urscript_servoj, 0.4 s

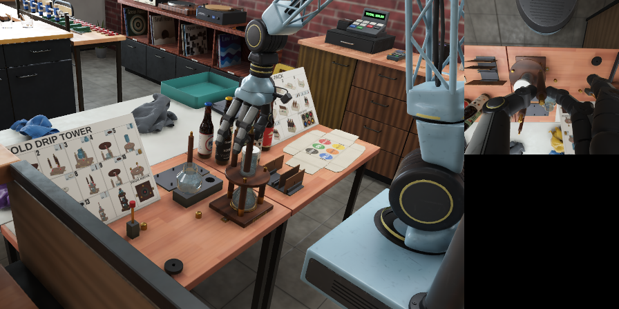R joints -14 11 -20 124 6 46 -101, 547 -31 300, 0 2 -100, -2 100 2, 13, tips 0 -20 175, 30 94 176, 0 17 177, -30 99 175. Torso joints 505. Base. Camera -95 791 772, 58 -67 -46, -72 -69 10
servoj([-0.2410, 0.1833, -0.3443, 2.1725, 0.1116, 0.8002, -1.7673])
rq_move(232)
set_thumb([0.000, -0.020, 0.175])
set_index([0.030, 0.094, 0.176])
set_middle([0.000, 0.017, 0.177])
set_ring([-0.030, 0.099, 0.175])
set_torso([0.505])
set_base([0.000, 0.000, 0.0000])

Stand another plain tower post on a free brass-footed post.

servoj([-0.2218, 0.2053, -0.3356, 2.1889, 0.1467, 0.7632, -1.8056])
rq_move(255)
set_thumb([0.000, -0.003, 0.168])
set_middle([0.000, -0.011, 0.164])
set_base([0.000, 0.000, -0.0001])
